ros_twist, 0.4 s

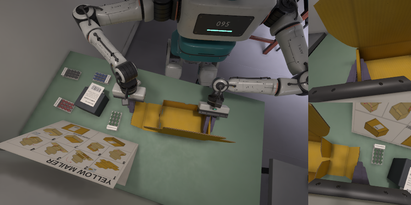R 438 -353 807, 23 -4 -97, -10 -99 2, 0. L 532 16 765, 78 -7 -62, -10 -100 0, 9. Base. Camera 642 -226 1501, -34 -3 -94, -8 100 0

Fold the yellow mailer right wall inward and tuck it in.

right_twist: {linear: {x: 0.011, y: 0.125, z: 0.101}, angular: {x: -0.01, y: 0.00, z: -0.01}}
right_gripper: {position: 0.040}
left_twist: {linear: {x: 0.000, y: 0.000, z: 0.000}, angular: {x: 0.00, y: 0.00, z: 0.00}}
left_gripper: {position: 0.007}
cmd_vel: {linear: {x: 0.000, y: 0.000}, angular: {z: 0.000}}
